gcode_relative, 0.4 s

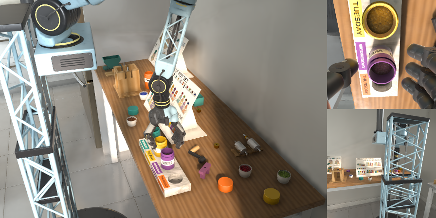R 407 -153 140, 3 -1 -100, 100 2 3, 74, tips 0 -48 176, 30 46 178, 0 49 178, -30 46 178. Base. Camera 157 -1294 969, 18 85 -50, 97 -23 -3

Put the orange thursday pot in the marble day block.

G91 G1 X4.6 Y87.4 Z29.5 A0.3 B0.1 C-5.9 S72.0
